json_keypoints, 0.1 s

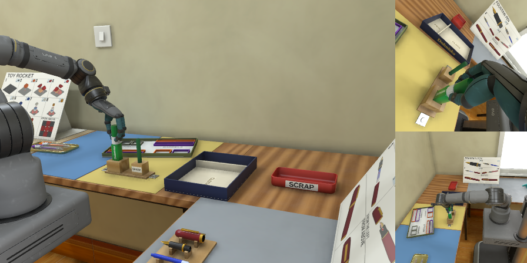R 432 23 851, 0 0 -100, -17 -98 0, 16, tips 14 24 104, 18 55 105, 3 52 105. Base. Camera -373 -631 1117, 87 42 -25, 42 -91 -4
{"arm": {"points": [431.8, 22.3, 971.0, 434.7, 40.7, 851.1, 428.4, 5.0, 850.9], "thumb": [14.2, 24.3, 104.1], "index": [17.5, 54.6, 105.4], "middle": [3.0, 51.6, 105.0]}, "base": [0.0, 0.0, 0.000]}

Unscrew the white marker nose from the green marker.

{"arm": {"points": [432.2, 22.3, 971.5, 427.1, 31.8, 851.6, 436.4, 13.0, 851.5], "thumb": [13.7, 48.6, 94.1], "index": [16.7, 35.0, 97.5], "middle": [3.8, 44.1, 101.7]}, "base": [0.1, 0.0, 0.000]}
